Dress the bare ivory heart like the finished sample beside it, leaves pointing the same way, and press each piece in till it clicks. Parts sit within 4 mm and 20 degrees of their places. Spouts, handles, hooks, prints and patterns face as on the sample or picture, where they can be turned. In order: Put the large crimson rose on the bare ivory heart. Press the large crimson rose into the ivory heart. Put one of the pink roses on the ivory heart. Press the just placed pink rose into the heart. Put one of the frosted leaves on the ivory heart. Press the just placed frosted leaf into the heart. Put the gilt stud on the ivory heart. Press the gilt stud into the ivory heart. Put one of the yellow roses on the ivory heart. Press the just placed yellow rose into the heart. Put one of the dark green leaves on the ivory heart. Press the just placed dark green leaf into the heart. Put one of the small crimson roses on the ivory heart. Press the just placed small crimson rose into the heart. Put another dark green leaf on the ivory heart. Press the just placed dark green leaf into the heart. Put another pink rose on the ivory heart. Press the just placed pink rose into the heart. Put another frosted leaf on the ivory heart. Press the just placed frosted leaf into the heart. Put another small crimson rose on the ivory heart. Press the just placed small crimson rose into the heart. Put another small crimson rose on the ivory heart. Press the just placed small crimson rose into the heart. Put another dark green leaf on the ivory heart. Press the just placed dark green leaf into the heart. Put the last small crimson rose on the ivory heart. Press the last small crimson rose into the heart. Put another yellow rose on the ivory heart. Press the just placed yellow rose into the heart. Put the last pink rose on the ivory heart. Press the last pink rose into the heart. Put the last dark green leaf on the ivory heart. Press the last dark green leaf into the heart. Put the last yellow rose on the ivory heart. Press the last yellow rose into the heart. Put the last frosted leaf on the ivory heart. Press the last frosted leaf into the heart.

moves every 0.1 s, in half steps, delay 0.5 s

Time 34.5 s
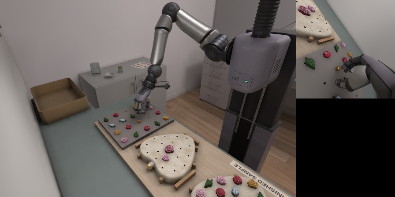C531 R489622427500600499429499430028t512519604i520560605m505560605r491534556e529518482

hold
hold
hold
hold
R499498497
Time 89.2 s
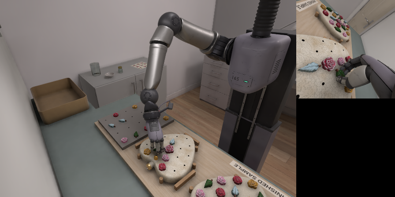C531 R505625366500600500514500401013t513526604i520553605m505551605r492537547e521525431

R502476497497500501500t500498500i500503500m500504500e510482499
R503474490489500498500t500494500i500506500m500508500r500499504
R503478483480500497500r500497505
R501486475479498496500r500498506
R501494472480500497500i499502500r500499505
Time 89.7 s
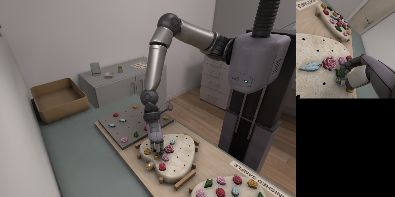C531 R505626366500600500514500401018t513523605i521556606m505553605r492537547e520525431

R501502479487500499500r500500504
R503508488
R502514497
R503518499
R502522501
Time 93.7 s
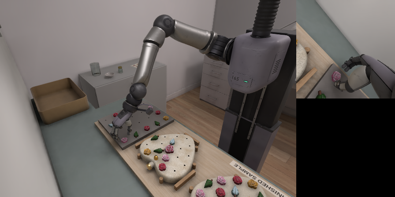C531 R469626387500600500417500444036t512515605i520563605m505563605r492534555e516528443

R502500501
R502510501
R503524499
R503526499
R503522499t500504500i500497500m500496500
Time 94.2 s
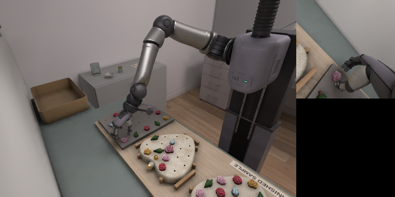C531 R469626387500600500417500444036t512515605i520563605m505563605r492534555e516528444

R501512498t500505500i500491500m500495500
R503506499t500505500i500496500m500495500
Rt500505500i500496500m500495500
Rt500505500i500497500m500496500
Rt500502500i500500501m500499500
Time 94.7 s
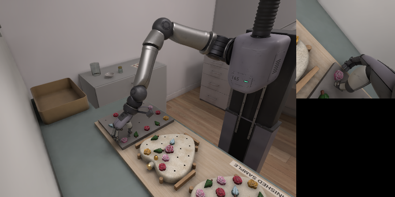C531 R469629387500600500417500444036t512515605i520563605m505563605r492534555e515531444

Rt501507499i500499500m500498499r500500499
R501492498t501512497i499497499m500495498r500500497
R501484498500502500500t501514496i499495498m500494497
R501472498500510500500e507480500
R503462499500520500500t501514496i500493498m499492497r500500498
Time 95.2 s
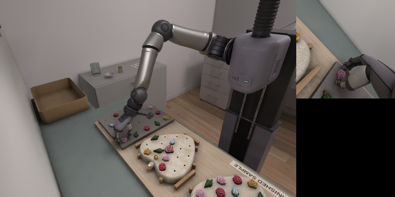C531 R469631387500600500417500444024t512520605i520557605m505557605r492534555e514532444

R507456497500532500500r500500498
R512454496500540500500t500509498i500496500m500494499r500500498
R520456491502546501500r500500498
R526462488502548501500i499496499r500500498
R534472486500548500500r500501498
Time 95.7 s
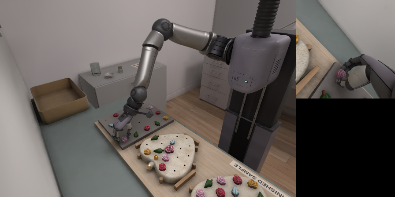C531 R469629387500600500416500446021t513522604i519556605m506557605r492534552e515531444

R538482483500546500500
R541492483500546500500
R541496483502548501500r500501499
R544498482500548500500
R544498482500548500500
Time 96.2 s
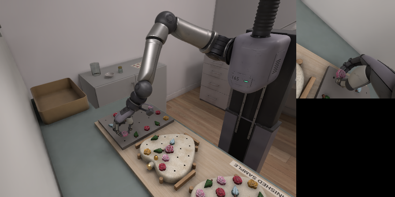C531 R471620386500600500404500473021t513522604i520556605m506557605r492534549e518524441

R542498481500548500500
R541498483500548500500
R541500483500548500500
R541498483500546500500
R540498485503546499500
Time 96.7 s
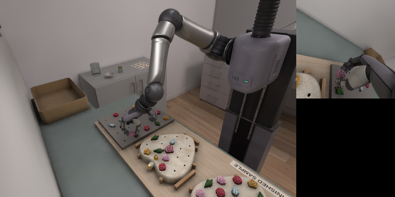C531 R479618382500600500400500508021t513522604i520555605m506556605r492536548e522522432

R534500486503546499500
R528504489500542500500
R520510491500534500500
R512508496500520500500
hold
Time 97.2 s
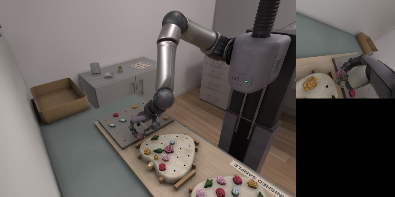C531 R488618379500600499410500543021t513522604i520555605m506556605r492536547e525523423

hold
hold
hold
hold
R502498501
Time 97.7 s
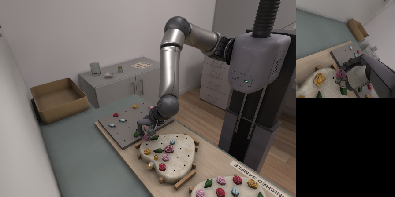C531 R493619376500600500426500567021t513522604i520555605m506556605r492536547e526528417

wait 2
R502510501t499510497i500497499m499493497r500500499
R504520500
R504524500
R503520499
R503516499
R503512499
R503508499
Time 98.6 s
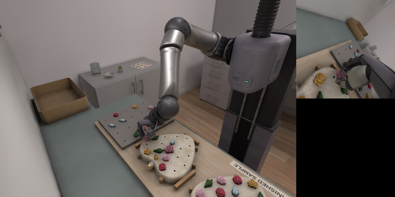C531 R493621377500600500426500568021t513522604i520555605m505556605r492536547e526528417

hold
hold
hold
R502504501t500508499i500498500m500495499
R502506501t500503500i500499500m500498500
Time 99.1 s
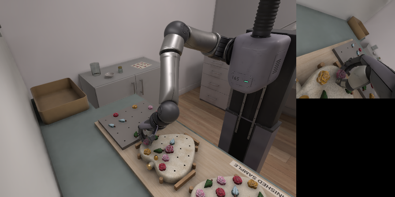C531 R494625376500600500426500568021t512522604i520555605m505556605r492536547e526531415

R502506501t500499500i500501500m500501500
R502500501t500498500i500502500m500502500
R502486501t500497500i500504500m500503500
R502472501501500503500t500501500i500499500m500499500
R496468507506500509500t500497500i500503500m500503500
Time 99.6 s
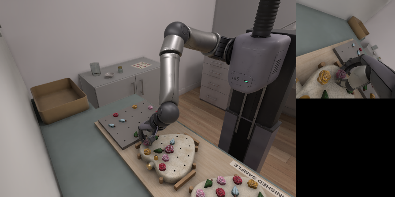C531 R494626376500600500426500568022t512522604i520555605m505556605r492536547e526531415

R490474513512500514500i500503500m500504500r500499504
R482486517516500517500i500505500r500498505
R480494521514500516500r500498506
R486502515r500499505
R492508509504500505500r500500504
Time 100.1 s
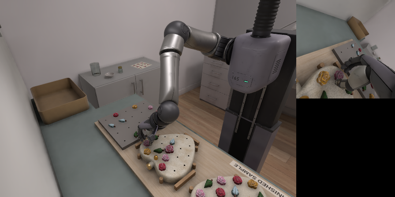C531 R493624377499600501426499568026t512519605i520557605m505558606r492536547e526531415

R501514503
R502518501
R503522499t501499500
R502526501
R499526502
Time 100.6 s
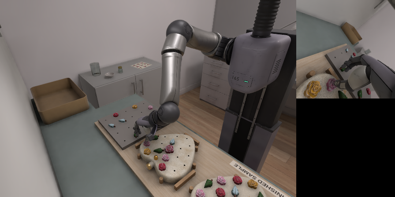C531 R489622381490599509427486567033t512517605i520562605m505563606r492534553e527530413

Rt501496501
hold
R498524503t501495502
Rt501494502
R498522503503500499500t500499501i500497500m500497499
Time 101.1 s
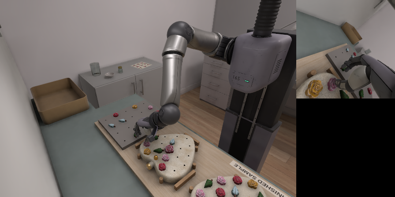C531 R490623380489599509427486567031t512519604i520562605m505563606r492534555e527531413

R495506504493500489500t500500501i499499500
R494490506485502479500t501506500i499496500m500495499r500500498
R489482514484510481500t501511498i499494499m500493498
R485478524490520489500t501513497i500493499m500493498r500500497
R478484540498532496500t499496501i501501501m500502501r500500502
R467490555500540500500t499491502
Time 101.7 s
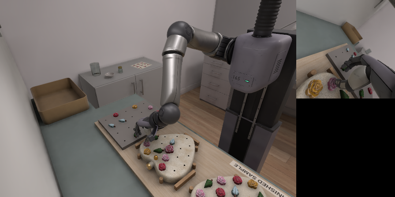C531 R490623380489599508427487567030t513519604i520562605m505562605r492534555e527531413

R455496571500546500500i500504501
R446498584500546500500
R444500592500548500500
R443500594502548501500
R442504591502548501500
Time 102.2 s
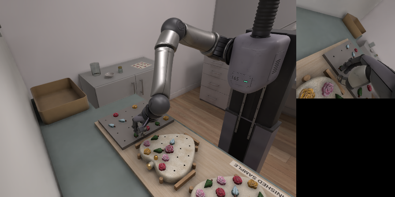C531 R487621384500600500434500575013t513529603i520555605m505555603r492534553e523529421

R443508589500546500500
R449514584500546500500
R454520575500546500500
R465522558502540501500
R476522539502532501500
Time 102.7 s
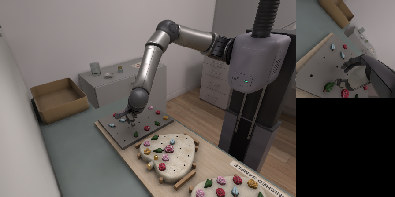C531 R475620402500600500464500593027t512520605i520559606m505559605r492534556e518531430

R488514520502520501500
hold
R501500503
hold
hold
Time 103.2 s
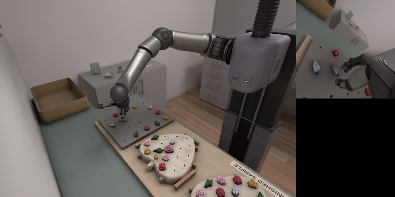C531 R464624419501600500498500600027t512519605i520559606m505559605r492534556e513540437

R504512498
R505526499
R507528497
R504522498t500505500i500495500m500496500
R503512499t500506500i500494500m500495500
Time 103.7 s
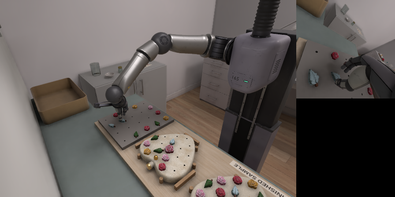C531 R462626422500600500506500600027t512519605i520559606m505559605r492534556e513543436

R503506499t500506500i500494500m500495500
Rt500505500i500495500m500495500
Rt500502500i500498500m500499500
Rt500507498i500496499m500497499r500500499
R502500501t501512496i499494498m500495498r500500497
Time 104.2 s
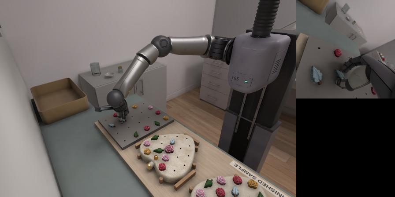C531 R462631422500600500506499600023t512521605i520557606m505558605r492534556e512546436

R502494501500500500500t501516495i499493497m500493497
R502484501t502514496
R503472499500490500500t501508498i499496499m500495498r500500498
R504462498500480500500r500500498e506458509
R511456490500468500500r500500498
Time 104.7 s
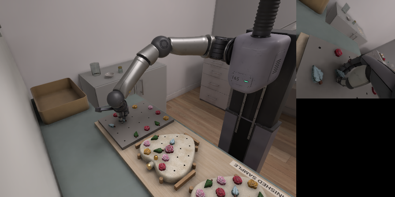C531 R462631422500600500506500600014t512526605i520551605m505553605r492534555e512547435

R518452478500462500500r500500498
R532454459500456500500
R545462441500454500500t501510497i500495498r500500498
R559472423500454500500t501511497i499494498m500494498r500501498
R566482411500454500500t501513496i499493498
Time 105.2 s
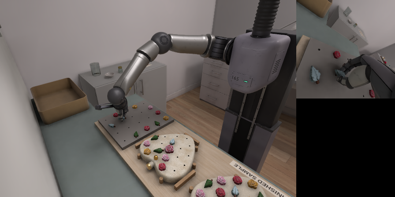C531 R462627422500600500499500600012t513527604i519551605m505553605r492534551e513543437

R569490406500454500500t501511497i499495499r500501498
R570494404500454500500t501508498i500496499m500495498
R570498404500454500500r500501499
R573498404500454500500i499496498
R573498404500454500500e531488446
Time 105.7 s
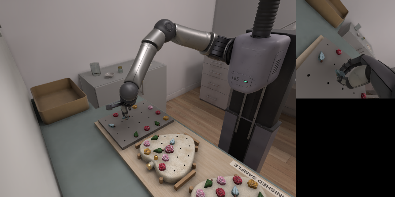C531 R471619411500600500466500594012t513527604i520550605m505553605r492535549e516531436

R573498404498454499500e533490445
R571498403498454499500
R571500403498454499500
R572498406500454500500
R572498406500454500500
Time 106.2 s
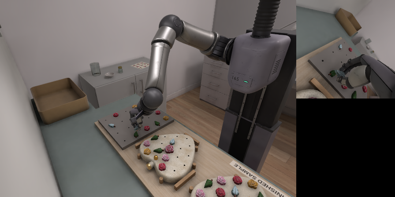C531 R485618390500600501436500577012t512527604i520550605m506552605r492536547e522526427

R572498406500454500500
R569498406500454500500
R565500413500454500500
R557500422498454499500
R545506441498460499500t502509497
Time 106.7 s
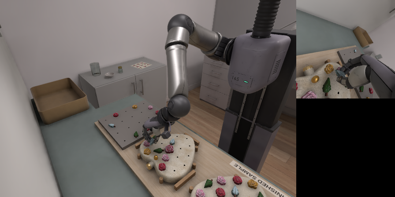C531 R501618369500600500413500550012t512527604i520550605m506552605r492536547e529525415

R532508459497468501500
R519508476499480502500
hold
R504500498500496500500
hold
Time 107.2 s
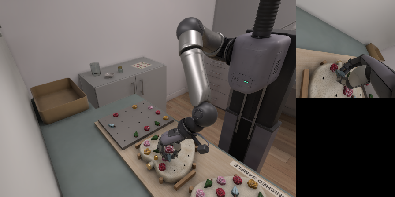C531 R514618350500600501402500517012t512527604i520550605m506552605r492536547e536527406

hold
R499510502
R498520503
R499524502
R499520502
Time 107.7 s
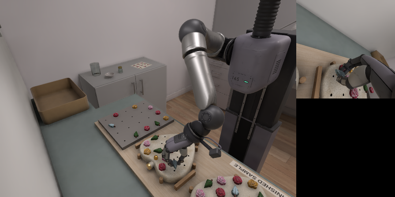C531 R518620345500600500400500505012t513527604i520550605m506552605r492536547e537529403

R502516501
R502514501
hold
hold
hold
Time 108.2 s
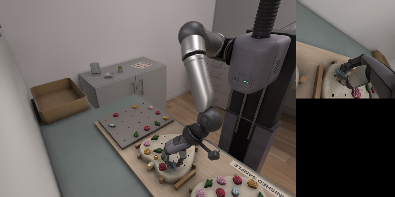C531 R517623346500600500400500505012t513527604i520550605m506552605r492536547e537530403

hold
R502504501t501504499i500498500m500497499
R500508500t500501500i500499500m500499500
Rt500499500i500502500m500502500
Rt500497500i500503500m500503500
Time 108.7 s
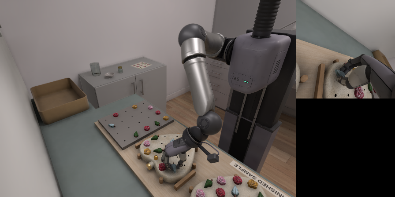C531 R517625346500600500400500505012t513527604i520550605m506552605r492536547e537532402

Ri500504500m500503500
R502496501
R502486501m500502500
R500476500499500502500t500497500i500503500m500504500
R494474499501500510500t500494500i500507500m500506500r500499504
R487478499500500519500t500494500
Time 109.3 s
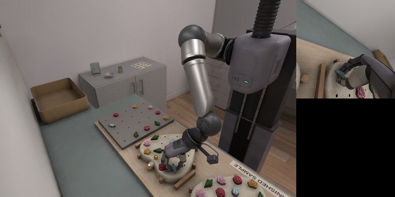C531 R517626346500600500400500505016t513525604i520552605m506554605r492536547e537533402

R478486498503500523500m500504500r500499504
R473494498501500522500i500502500r500499505
R479502499501500514500
R490510501
R497514501r500500502
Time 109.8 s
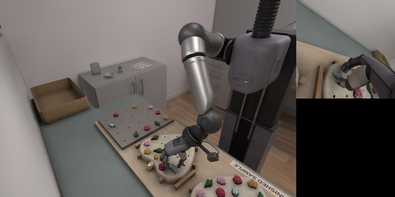C531 R516623346499600500400499505024t513521604i520557605m506558605r492536548e537531402

R502518501
R502522501e489522498
R502526501e487526499
Rt500498501e487526499
Rt500497501
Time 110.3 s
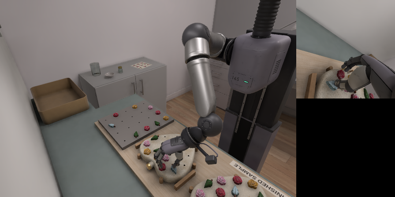C531 R512622345486599501401486505032t513517604i520562605m506562605r492534554e540531400

Rt500495502
hold
Rt500494502
R497522501503500499500t500493502
R495506501502500485500t500492502
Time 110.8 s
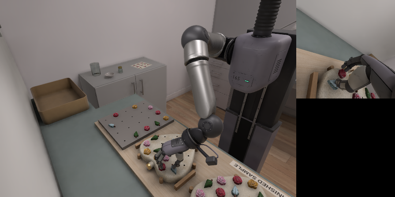C531 R512624345485599500401486505030t513520603i520562605m506562605r492534556e538534400

R492488502501502472500
R487480511499508474500t500491501
R483474525499514486500
R473480549500522496500t500502499
R457490570500530500500t500504499
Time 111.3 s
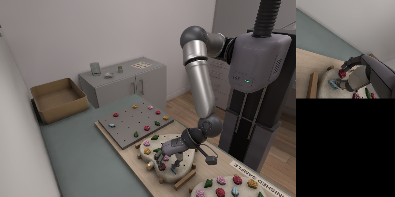C531 R512623345487599500401487505030t513520604i520562605m506562605r492534556e537534401

R441496588500534500500
R432500604500534500500
R428500611500534500500t500501500
R429498613500536500500t500501500
R429498613500536500500
